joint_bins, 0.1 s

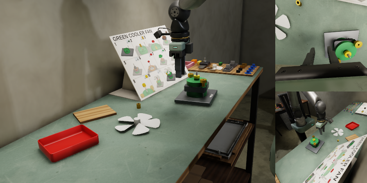R joints 18 17 14 112 -5 51 -10, 488 -50 132, 0 0 -100, 13 -99 0, 36. Torso joints 508. Base. Camera 79 846 404, 53 -78 -33, -84 -54 -7

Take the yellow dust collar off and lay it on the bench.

135 126 125 129 129 129 117 84 128 128 128 128
